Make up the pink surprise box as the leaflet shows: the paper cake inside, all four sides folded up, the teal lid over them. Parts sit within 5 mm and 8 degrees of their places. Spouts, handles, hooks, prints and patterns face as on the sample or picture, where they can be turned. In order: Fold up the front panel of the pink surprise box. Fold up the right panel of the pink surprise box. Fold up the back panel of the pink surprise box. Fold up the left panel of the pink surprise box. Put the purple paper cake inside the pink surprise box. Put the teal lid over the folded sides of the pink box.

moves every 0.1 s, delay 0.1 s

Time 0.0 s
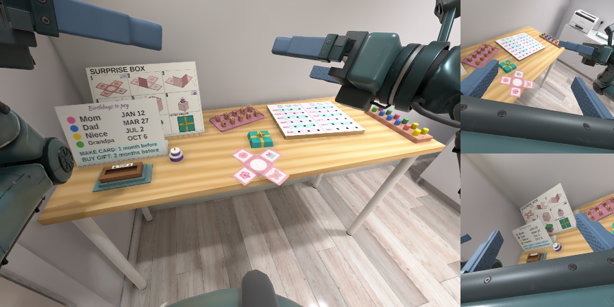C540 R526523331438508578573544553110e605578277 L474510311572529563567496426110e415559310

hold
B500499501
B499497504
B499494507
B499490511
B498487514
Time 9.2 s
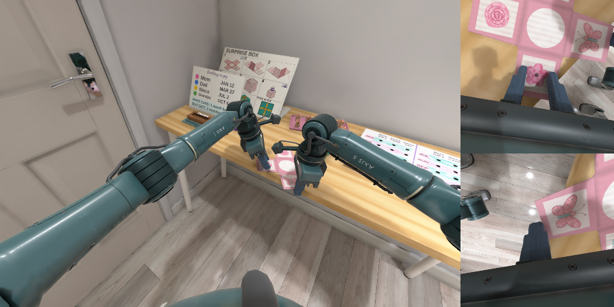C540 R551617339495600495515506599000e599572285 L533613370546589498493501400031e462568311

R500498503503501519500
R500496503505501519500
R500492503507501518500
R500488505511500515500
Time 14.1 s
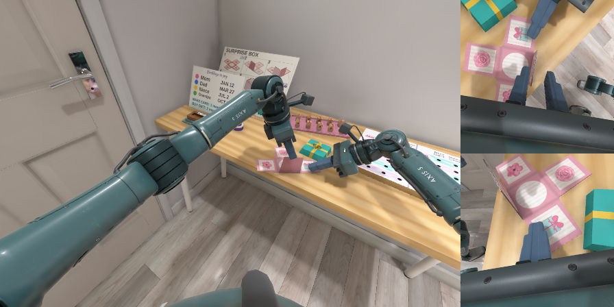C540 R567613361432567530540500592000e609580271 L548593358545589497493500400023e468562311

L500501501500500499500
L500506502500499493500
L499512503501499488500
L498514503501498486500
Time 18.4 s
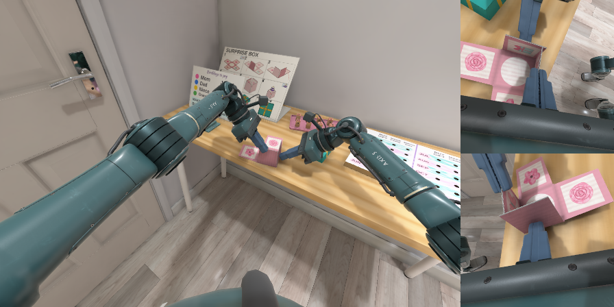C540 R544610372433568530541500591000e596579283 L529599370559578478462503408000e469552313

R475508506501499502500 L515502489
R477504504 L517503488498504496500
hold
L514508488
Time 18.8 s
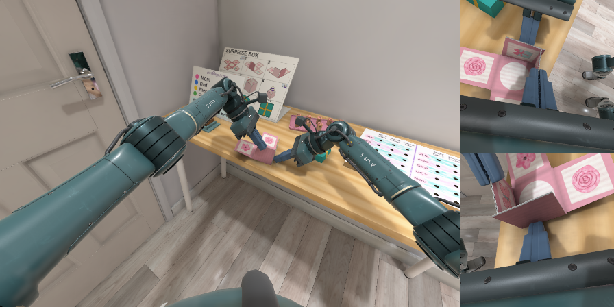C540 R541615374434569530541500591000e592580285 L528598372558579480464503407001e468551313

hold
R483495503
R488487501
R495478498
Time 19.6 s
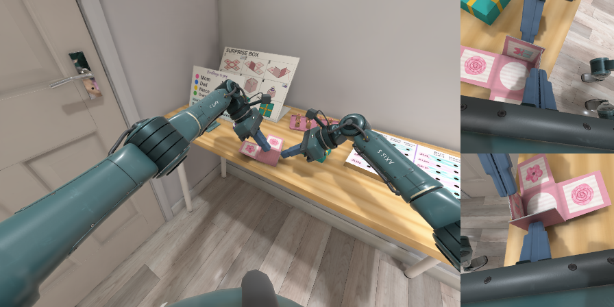C540 R547606370432567530540500591000e598578282 L532598369560577477461503408000e470552313

R521499491
R507500497
hold
hold
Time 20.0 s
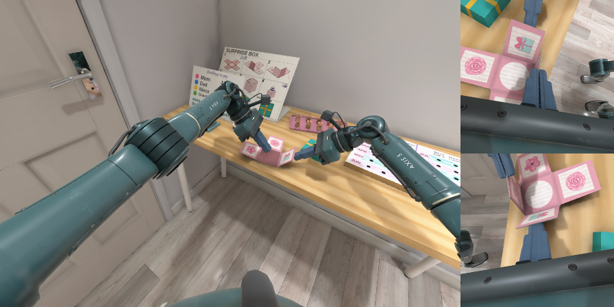C540 R554606367432567530540500592000e604578277 L532598369561576477461503408000e469552313

hold
hold
R496501508 L498505499499501498500
R491503515 L496504500498501494500
R488506516 L494504501498501492500e495503501
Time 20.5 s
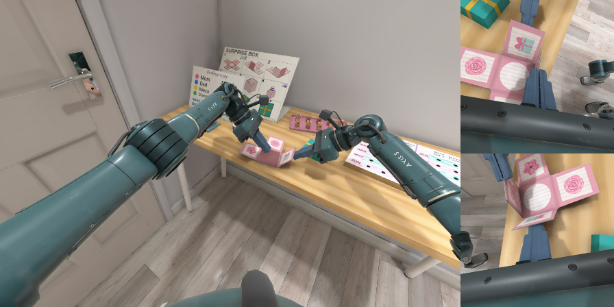C540 R552606369432567530540500592000e602578279 L531598369563573475460504408000e469553313

R489507514 L494503500498501492500e490509500
R493505508 L497502500499500495500e491509501
hold
R500500500
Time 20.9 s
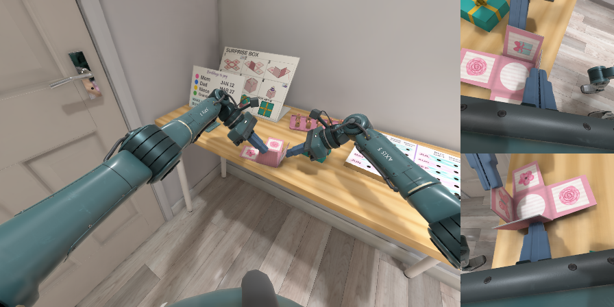C540 R549609374432567530540500592000e597577283 L530599369570566473460506409000e465556313

hold
hold
hold
R499501502 L500499500
R498501503 L500498500
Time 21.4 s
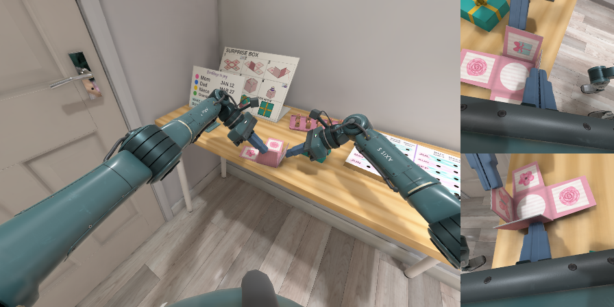C540 R549609374432567530540500591000e597577284 L530599369570566474460506409000e465556313

R498500503
R499500501
hold
hold
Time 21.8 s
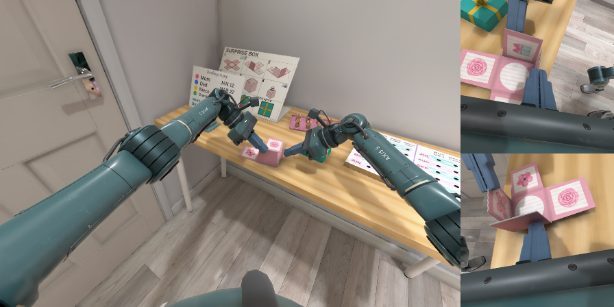C540 R548609375432567530540500592000e595577284 L530599369570566473460506409000e465556313

hold
hold
hold
hold
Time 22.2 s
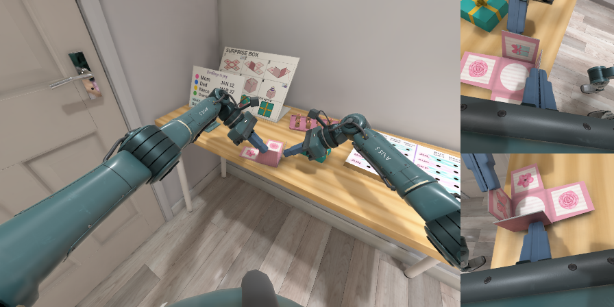C540 R548609374432567530540500592000e596577284 L530599369570566473460506409000e465556313

hold
hold
hold
hold
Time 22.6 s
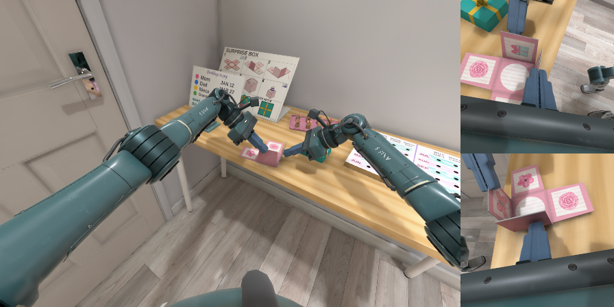C540 R548609374432567530540500592000e596577284 L530599369570566473460506409000e465556313

hold
R499503502
R496505503500501500500
R487503506
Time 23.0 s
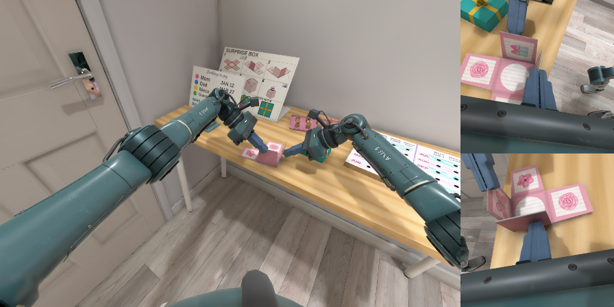C540 R548609375432567530540500591000e595577285 L530599369570566474460506409000e465556313

R479501507
R474504505 L499500498498500501500
R475508501 L498500496497500502500
R482510500
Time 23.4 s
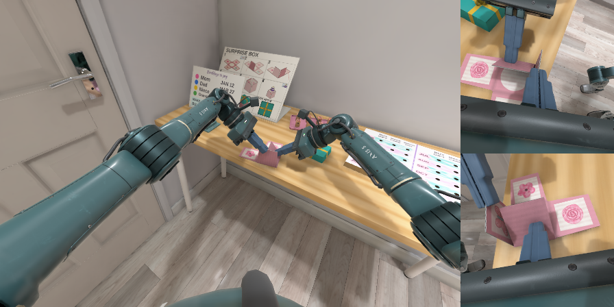C540 R540611377432567530541500591000e591577287 L529599369570567473460504408000e465556313

R489508501 L500501498499500500500
R495505501 L500500499
hold
hold
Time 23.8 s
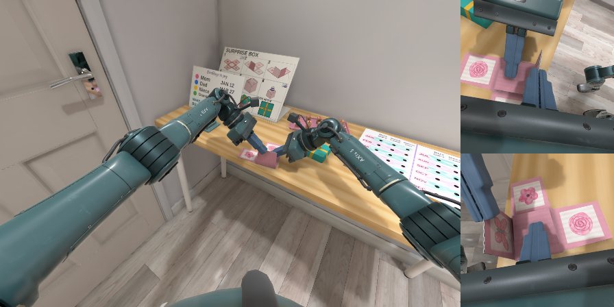C540 R535614377432567531541500591000e588578288 L529599368569567472460502408000e464557313

hold
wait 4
R500501499
R504493497
R510484493
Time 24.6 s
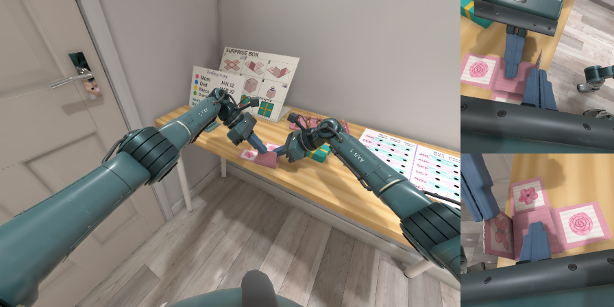C540 R535613377432567530541500591000e588578288 L529599368569567472460502408000e464557313

R520482488
R528486483
R533492482
R534497482 L500500500500500500524
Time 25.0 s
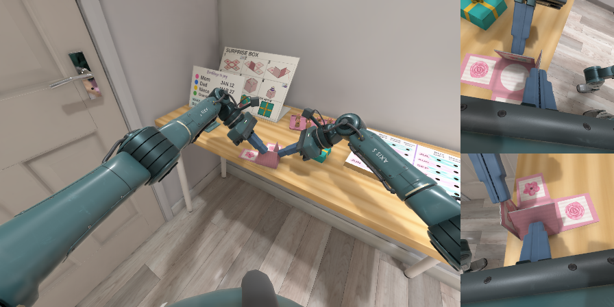C540 R544606371432567531541500591000e596578283 L529599368569567472460502408000e464557313

R534503484
R535508486e515505483
R534510487
R532511488
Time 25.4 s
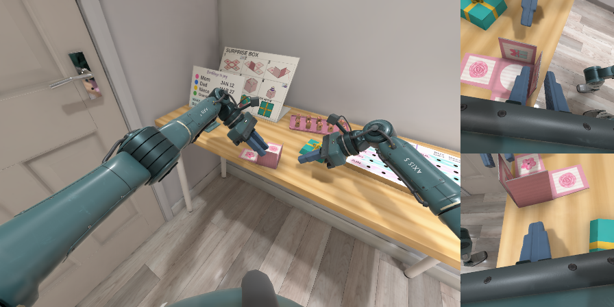C540 R560608364432567531541500591000e606579275 L529599368569567472460502408024e464557313

R520512493500499500500 L500496500
R507511498 L500492501
R500507500 L500490502500495501500
R500502500 L501488501500490501500
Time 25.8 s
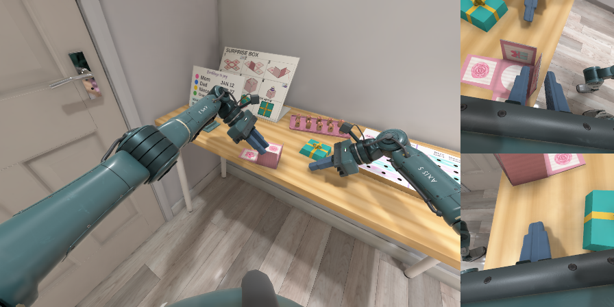C540 R567613361432567530540500591000e609580271 L529596368569567472461502408024e464556313

L500489500499487501500e473530496
L504491500499485501500
L506495500499483502500
L507498500499482502500
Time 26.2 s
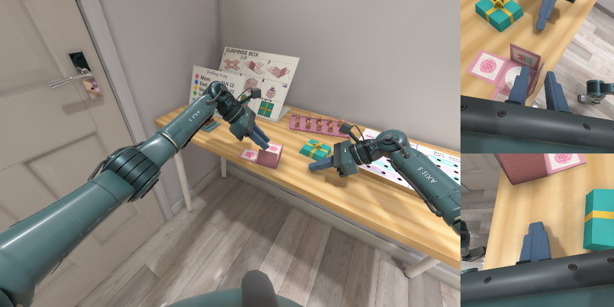C540 R567613361432567530540500591000e609580271 L531592368572568487482501402024e453568313

L508499501500482501500
L508500501500483501500
L507500501499483502500
L507501501499482502500
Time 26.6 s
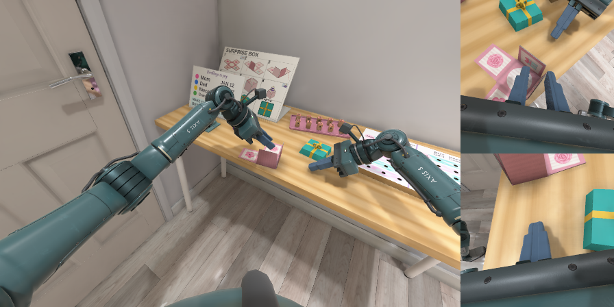C540 R567613361432567530540500591000e609580271 L534592368571570507509500400024e447575310

L507501501499482502500
L507501500499483502500
L508500500499483501500e505506497
L508500501499483501500e508505497
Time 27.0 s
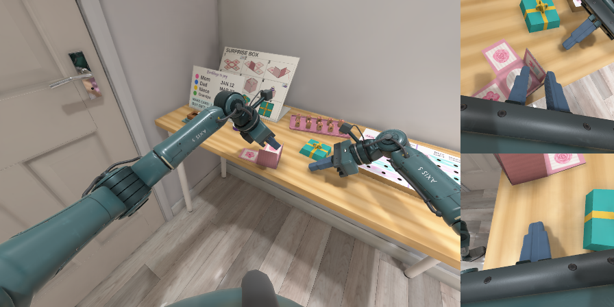C540 R567613361432567530540500591000e609580271 L537592369565572525535500406024e447577309

L507500501499482502500
L507501500500482502500
L507501501500482502500
L507501501499482502500
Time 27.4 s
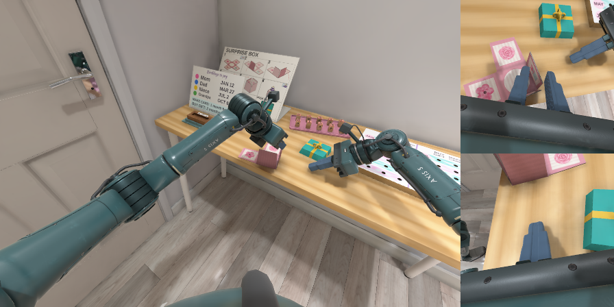C540 R567613361432567530540500591000e609580271 L540592369555573541559501419024e450579308

L507499500499484501500
L505499500500487501500
L502500501500491501500
Le502496502
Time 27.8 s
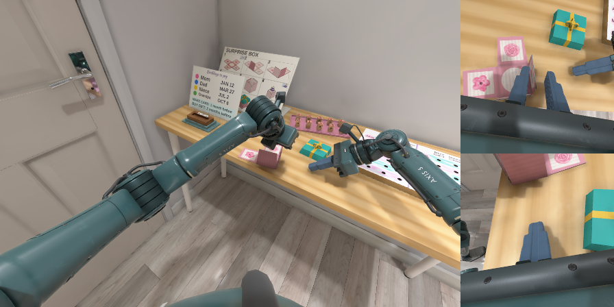C540 R567613361432567530540500591000e609580271 L543592369543574551576501435024e456578308

L500500500500499500500
hold
hold
hold
L501508501499492501500e504496501
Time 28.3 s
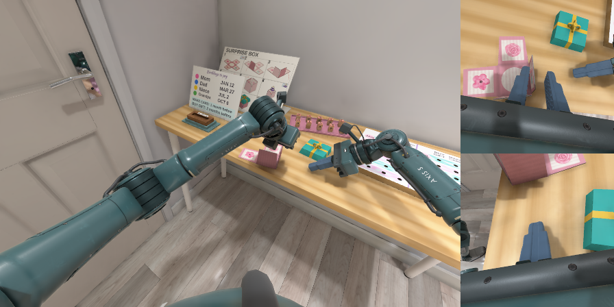C540 R567613361432567530540500591000e609580271 L543592369542574552577501436024e457577308

L501516501499485502500e508494501
L500517501499483502500e510494501
L499514501499484502500e511493501
L500508500500490501500e507494501
